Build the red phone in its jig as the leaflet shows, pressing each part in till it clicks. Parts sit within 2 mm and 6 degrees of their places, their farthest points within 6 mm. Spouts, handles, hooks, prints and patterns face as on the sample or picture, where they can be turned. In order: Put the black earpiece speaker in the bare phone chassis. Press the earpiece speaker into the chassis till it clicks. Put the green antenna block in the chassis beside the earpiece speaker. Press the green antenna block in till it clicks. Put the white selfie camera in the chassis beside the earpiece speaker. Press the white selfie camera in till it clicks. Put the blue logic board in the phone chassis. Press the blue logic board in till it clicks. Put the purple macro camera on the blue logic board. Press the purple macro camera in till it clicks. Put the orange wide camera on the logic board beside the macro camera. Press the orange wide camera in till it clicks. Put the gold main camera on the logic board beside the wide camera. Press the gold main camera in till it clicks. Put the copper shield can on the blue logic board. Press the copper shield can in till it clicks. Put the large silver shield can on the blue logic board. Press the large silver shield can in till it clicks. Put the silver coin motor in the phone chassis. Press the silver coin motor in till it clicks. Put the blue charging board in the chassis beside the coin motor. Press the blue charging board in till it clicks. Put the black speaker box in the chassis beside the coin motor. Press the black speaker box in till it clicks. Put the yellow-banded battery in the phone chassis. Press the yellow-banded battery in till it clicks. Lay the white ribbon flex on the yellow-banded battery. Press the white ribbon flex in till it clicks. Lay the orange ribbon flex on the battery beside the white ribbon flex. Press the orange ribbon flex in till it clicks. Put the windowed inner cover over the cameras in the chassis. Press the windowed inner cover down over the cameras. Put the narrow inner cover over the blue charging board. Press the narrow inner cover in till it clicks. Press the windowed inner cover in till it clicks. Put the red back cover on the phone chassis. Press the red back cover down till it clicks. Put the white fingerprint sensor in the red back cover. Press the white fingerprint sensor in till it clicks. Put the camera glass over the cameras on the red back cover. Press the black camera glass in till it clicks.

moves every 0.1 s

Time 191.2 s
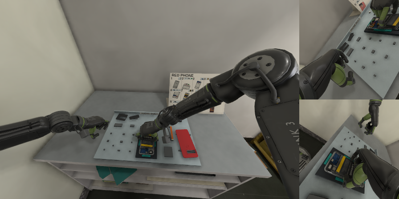C537 R498630327500600500400500509035t515513611i515581611m506545563r490543556l478541551e564524303 L434623331500600500452500412019t517476606i517430607m506457574r490460566l479461559e372555255

R500499499500494500500
hold
hold
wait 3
R501501500
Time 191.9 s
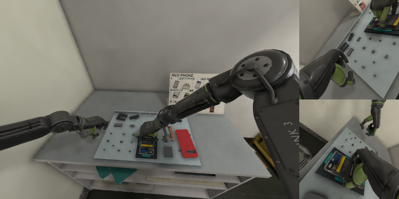C537 R498630327500600500400500506035t515513611i515581611m506545563r490543556l478541551e563524304 L434623331500600500452500412019t517476606i517430607m506457574r490460566l479461559e372555255

R501503500501499500500
R501503499
R501503499
R501502499
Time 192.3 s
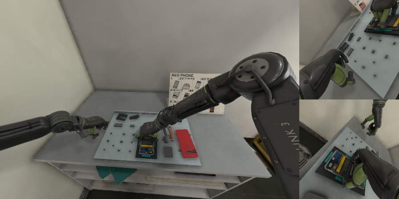C537 R498632327500600501400500505035t515513611i515581611m506545563r490543556l478541551e563526304 L434623331500600500452500412019t517476606i517430607m506457574r490460566l479461559e372555255

R501501499
hold
Rt500506499i501494499
Rt500502500i500498500
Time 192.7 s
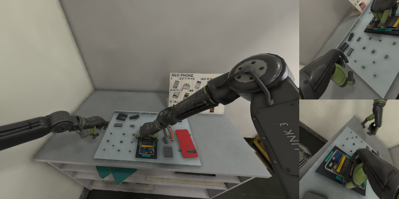C537 R498632327500600501400500505035t515513611i515581611m506545563r490543556l478541551e564526304 L434623331500600500452500412019t517476606i517430607m506457574r490460566l479461559e372555255

R501498499t500499502i500501502
hold
hold
R500498499i500501501m500499505r500499502l501498502
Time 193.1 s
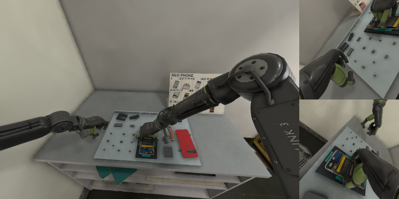C537 R498632327500600501400500505037t515512613i515582613m506545563r490543556l478541551e564526304 L434623331500600500452500412019t517476606i517430607m506457574r490460566l479461559e372555255

R500497499m500498507r500498506l501498505
R501497499m500498508r500498504l501498505
Rm500500506r500497504
Rm500501504r500498504l500500502
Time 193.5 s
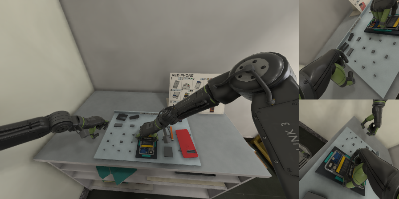C537 R498631327500600501400500505036t515512613i515582614m506543571r490541561l479539556e564525304 L434623331500600500452500412019t517476606i517430607m506457574r490460566l479461559e372555255

Rm500501503l500500502
Rt501504495i501495494r500501504l500500503
R501500500t501505494
R501501501i501496495
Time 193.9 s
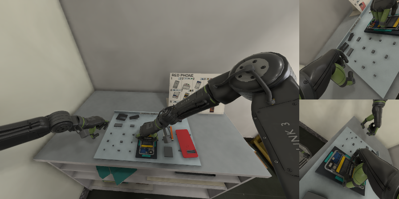C537 R498632327500600501400500505031t516515609i516578609m506544574r490540566l479539559e564526304 L434623331500600500452500412019t517476606i517430607m506457574r490460566l479461559e372555255

R501501502t500503497i500497498
Rt500502499i500498499
R500501500t500508498i501493498m500500498r500500498l500500498
R500504500t500501500i500500501m500500501r499500500l501500500e503507503
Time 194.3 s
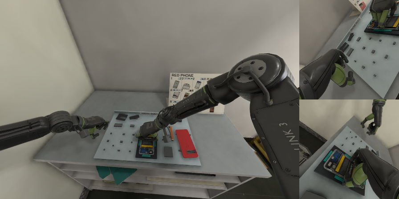C537 R498632328500600501400500505025t516519606i516574607m506544574r490540566l479539559e563526305 L434623331500600500452500412019t517476606i517430607m506457574r490460566l479461559e372555255

R501505500i500501501m500500501r500500501l500500501e504509503
R502504500m500500501r500500501e503507502
R501505499t500498500
R501507499t500497500i499503501
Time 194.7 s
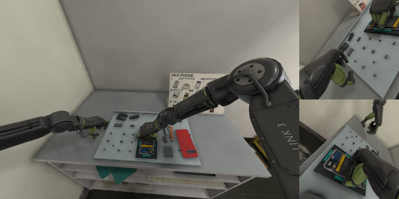C537 R498634328500600501400500505024t516520606i517573606m506544574r490540566l478539560e565529306 L434623331500600500452500412019t517476606i517430607m506457574r490460566l479461559e372555256

R502510499t500497501
R502512498i499504502
R502513499
R502514499t500497501i499505503
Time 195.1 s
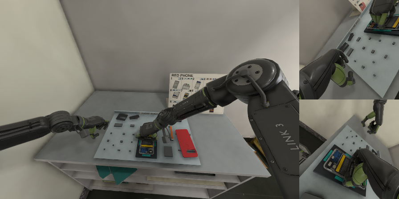C537 R497634329500600501400500505024t516520606i517573606m506544574r490540566l478539560e564529307 L433623331500600500452500412019t517476606i517430607m506457574r490460566l479461559e372555256

Rt500496501
Ri499506504
Rt500496502
Rt501496502i498507504
Ri498508504
R503516498t500495502
R503517499i498509504
hold
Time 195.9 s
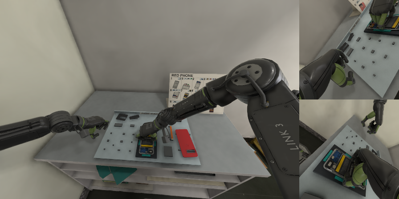C537 R497634329500600502400500505024t516519606i517573606m506544574r490540566l478539560e564529307 L433623331500600501452500412019t517476606i517430607m506457574r490460566l479461559e372555257

Ri498510505
hold
Rt501494502i498511505
R503516499
R503510498t500493502i497512505
R503503498t499491502i497514505
R502500499i497514504
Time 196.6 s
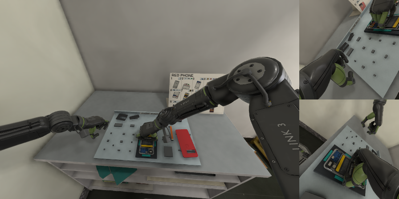C537 R498633328500600501400500505031t516515608i516578609m506544574r490540566l478539560e564528306 L433623331500600500452500412019t517476606i517430607m506457574r490460566l479461559e372555256

R501499499t500493501i498512503
R501497498t500504500i500498500m500500499r500500499l501500499
R502493498t501514498i503482495m500500497r500500497l501500497
R506490502t501521496i504476492 L501498498
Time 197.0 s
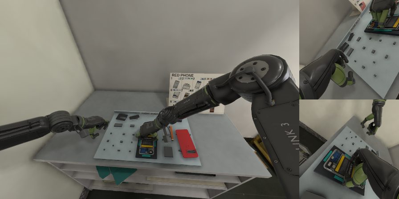C537 R498631328500600501400500505023t516520608i516573608m506544572r490540564l479539558e565527305 L434623331500600500452500412019t517476606i517430607m506457574r490460566l479461559e372555255

R511491506t501516496m500500497r500500497l501500497e510498498
R519494511500499500500t501501499i500496501m500500502r500500502l500500502e518503499
R525495515t501500501i500499504m500500503e523507499
R531496519500499500500t501501502i500499504e528511498
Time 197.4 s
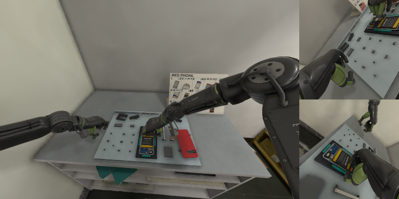C537 R507629334500600500400500503010t517529606i518564607m506544573r490540565l479539559e572528304 L434623331500600500452500412019t517476606i517430607m506457574r490460566l479461559e372555255

R535498521500499500500t500502501i500500501e531515497
R535500520500499500500t500505498i501492497m500500499r500500499l500500499e529517497
R531501518500499500500t500502500i500498500m500500501r500500501l500500501e524519498
R524503514500499500500t501504498i501496498m500500499r500500499l500500499e519518498
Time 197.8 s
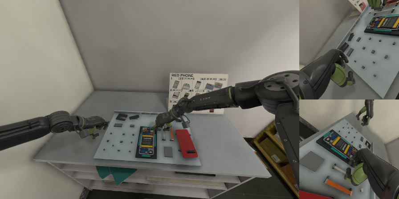C537 R520630343500600500400500502003t517533606i518559607m506543574r490540566l479539559e584535303 L433623331500600500452500412019t517476606i517430607m506457574r490460566l479461559e372555255

R517503510t500500501i499502502m500500501r500500501l500500501e513516499
R509502505500499500500e507511500
R503501502i499502501e502507501
Re501503500
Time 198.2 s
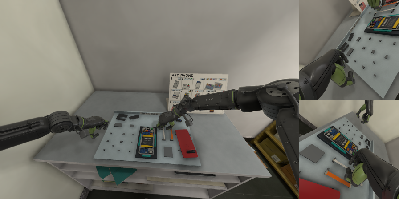C537 R523631345500600500400500501004t518533607i518561608m506543574r490540566l478539560e588540303 L433623331500600500452500412019t517476606i517430607m506457574r490460566l479461559e372555255

R501500499
R501499499
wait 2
R499503498
R498506496e502508501
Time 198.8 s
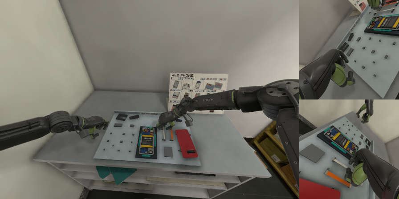C537 R523632345500600500400500501004t517533607i518561608m506544574r490540566l478539560e589540303 L433623331500600500452500412019t517476606i517430607m506457574r490460566l479461559e372555255

R498508495501499500500
R499508496
R499507497e501509501
R500506498e504511500
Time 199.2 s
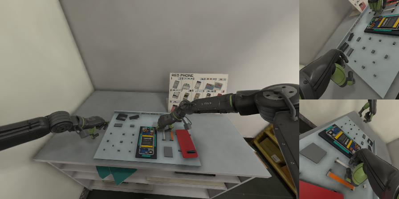C537 R522635344500600501400500500004t517533607i518561608m506544574r490540566l478539560e589544303 L433623331500600500452500412019t517476606i517430607m506457574r490460566l479461559e372555255

R501504499
R501502499
hold
hold
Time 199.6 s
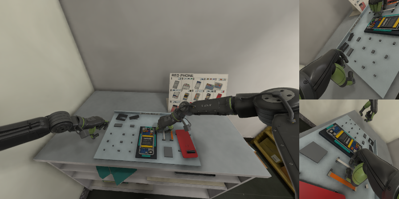C537 R522637344500600501400500500004t517533607i518561608m506544574r490540566l478539560e590546303 L433624331500600500452500412019t517476606i517430607m506457574r490460566l479461559e372555255

Rt500505499i501495500
hold
Rt500505500
Rt500502500i500495500
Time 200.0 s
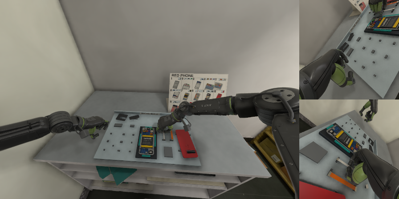C537 R522637344500600501400500500000t518538606i519557608m506544574r490540566l478539560e590546303 L433624331500600500452500412019t517476606i517430607m506457574r490460566l479461559e372555255

Ri500495500
Rt500497499i500499499
Rt500499499m500500498r500500498l501500498
Rt500501499i500498499m500500497r500500497
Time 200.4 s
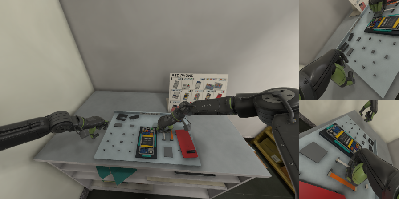C537 R522637344500600501400500500000t517536605i519555607m506544573r490540565l479539559e590546303 L433624331500600500452500412019t517476606i517430607m506457574r490460566l479461559e372555255

Rm500500497r500500497l501500497
Rm500500497r500500497
Rm500500497l500501498
Rr500501498
R501498500l500501499
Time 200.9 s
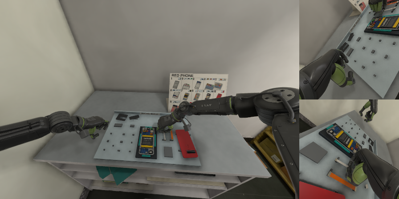C537 R522637344500600501400500500000t517537605i519553607m507544569r490540562l479540556e590546303 L433624331500600500452500412019t517476606i517430607m506457574r490460566l479461559e372555255

R501496500m500500499
R500494499t501502500l500500499
R500492498
R497491496
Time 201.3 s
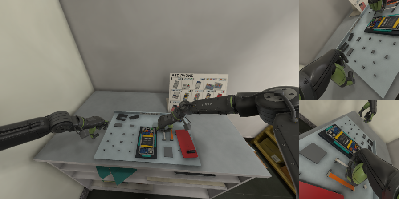C537 R522635344500600501400500500000t517538606i519553608m507544568r490541561l479540555e590545303 L433624331500600500452500412019t517476606i517430607m506457574r490460566l479461559e372555255

R492490494500501500500i500498499
R485491490
R478493485500501500500
R470494481
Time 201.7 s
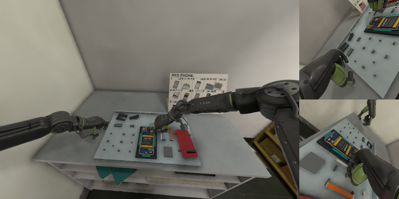C537 R516632340500600501400500501000t517538606i519553608m507544568r490541561l478540555e587540303 L433624331500600500452500412019t517476606i517430607m506457574r490460566l479461559e372555255

R466496478500502501500
R467498479
R471500481500501500500
R478501485500501500500
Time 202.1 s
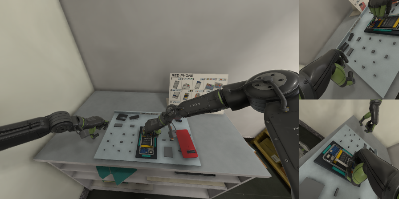C537 R502631331500600501400500503000t517538606i519553608m507544568r490541561l478540555e577535305 L433624331500600500452500412019t517476606i517430607m506457574r490460566l479461559e372555255

R484501489
R492501493500501500500
R497500497500501500500
R500500499
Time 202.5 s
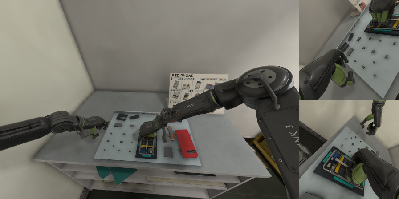C537 R497632328500600501400500505000t517538606i519553608m507544568r490541561l478540555e572533306 L434624331500600500452500412019t517476606i517430607m506457574r490460566l479461559e372555255

hold
R501499499
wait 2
R501501500
R501503502500499500500
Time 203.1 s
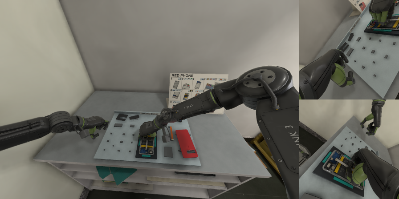C537 R497632328500600501400500505000t517538606i519553608m507544568r490541561l478540555e572534306 L434624331500600500452500412019t517476606i517430607m506457574r490460566l479461559e372555255

R501504501
R500503500
R500502499
R501502499
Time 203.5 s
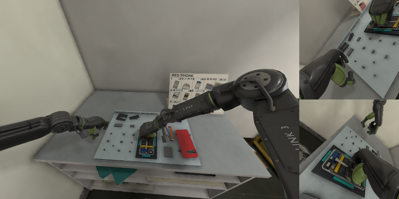C537 R497634329500600500400500504000t518538606i519553608m507544568r490541561l478540555e572535307 L434624331500600500452500412019t517476606i517430607m506457574r490460566l479461559e372555255

hold
Rt500502499
Rt500500499i500501500m500500501r500500501l500500501
R502500499t500497500i499505500m500499503r500500502l500500502
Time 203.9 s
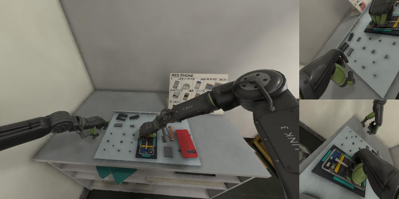C537 R497634329500600501400500504000t517537606i519553607m507544568r490541561l478540555e572536307 L434624331500600500452500412019t517476606i517430607m506457574r490460566l479461559e372555255

Rt500495500i499508500m500498504l500500503
Rt500495501i499508501m500499504r500500502
R501499499i499507501r500500502l500500502
R501497499i499505501
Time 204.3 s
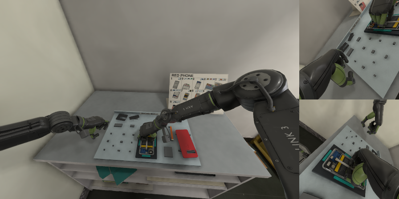C537 R497634329500600500400500504004t517533606i518560607m507542573r490541564l478540558e572536307 L434624331500600500452500412019t517476606i517430607m506457574r490460566l479461559e372555255

R501496499i499504501m499501501r500500502
Ri500500501
R501498499i500498500r500499501l501499501
R501498499
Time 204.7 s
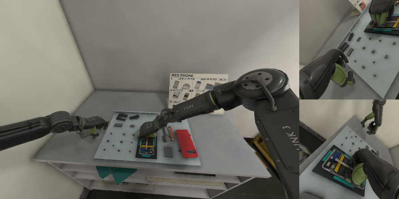C537 R497633329500600500400500504006t517532607i518563608m506543574r490540566l479539559e572535306 L434624331500600500452500412019t517476606i517430607m506457574r490460566l479461559e372555255

hold
hold
Rt500504500i501495500
hold
R500499498t500504500i501495500
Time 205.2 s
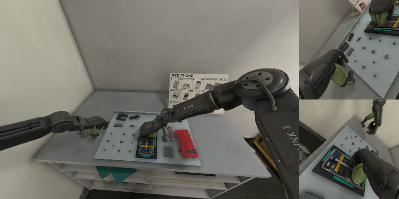C537 R497633329500600500400500504001t517535607i519558608m506543574r490540566l479539560e572535306 L434624331500600500452500412019t517476606i517430607m506457574r490460566l479461559e372555255

Ri500495500
Ri500495500
Rt500501500i500495500
Rt500500499i500497499
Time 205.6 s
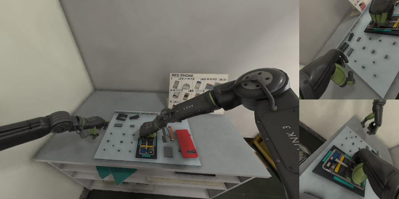C537 R497633328500600500400500504000t517537607i519553609m506543574r490540566l479539560e572535306 L434624331500600500452500412019t517476606i517430607m506457574r490460566l479461559e372555255

Rt501505497i502493496m500501498r500501498l500500498
Rt500504500i500498499m500501501r499500500l500500501
Rl500500501
Rt500503501r500500501l500500501
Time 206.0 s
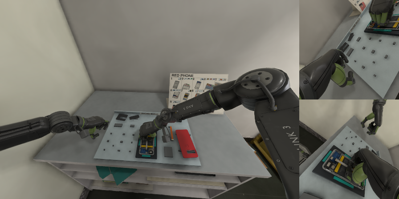C537 R497633328500600500400500504000t517540607i519552608m506544574r490540566l479539560e572535306 L434624331500600500452500412019t517476606i517430607m506457574r490460566l479461559e372555255

R501499498t500501499i500498499
Rt501502498i501497498m500500498r500501498l500500498
R501499498m500500497r500500497l501500497
Rt500502499m500500497r500500497
